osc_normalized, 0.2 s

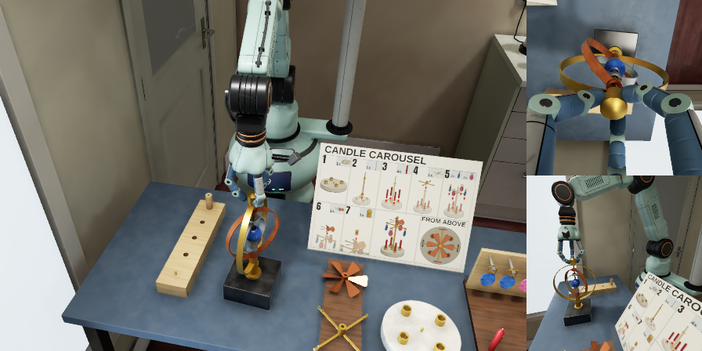R 500 24 1134, -1 1 -100, 85 -52 -1, 22, tips 0 -20 144, 18 6 145, -13 13 143. Base. Camera 1247 172 1769, -79 -13 -60, -17 98 1

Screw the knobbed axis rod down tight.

[0.001, -0.003, 0.007, 0.000, 0.000, 0.000, 0.87, 0.000, -0.071, 0.030, 0.120, 0.049, 0.060, -0.078, 0.069, 0.048, 0.000, 0.000, 0.000]
